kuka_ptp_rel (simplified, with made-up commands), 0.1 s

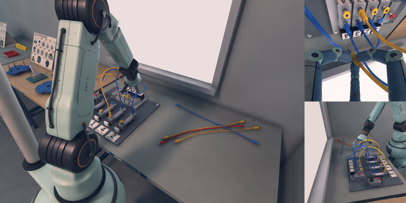R joints -17 19 120 -80 -10 38, 516 210 174, 52 36 -78, 31 76 57, 12, tips 0 -15 131, 12 6 132, -12 6 132. Torso joints 303. Base. Camera -120 -369 693, 65 46 -60, 57 -82 -1

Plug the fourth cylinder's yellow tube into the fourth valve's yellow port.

PTP_REL {A1 0.03, A2 1.01, A3 -0.24, A4 -0.22, A5 -1.27, A6 2.79}
GRIP(0.0)
